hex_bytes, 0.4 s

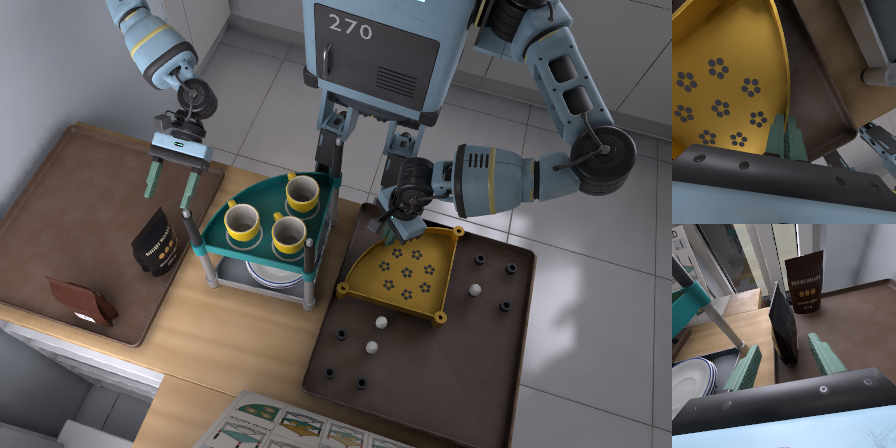R -291 933 552, -26 42 -87, -96 -1 28, 66. L 167 1031 523, -11 99 -6, -45 0 89, 3. Base. Camera 1931, 4 88 47, 100 -5 0

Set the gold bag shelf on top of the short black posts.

80080080080080080065C8C583A4E97FA8127FDFFF800800800
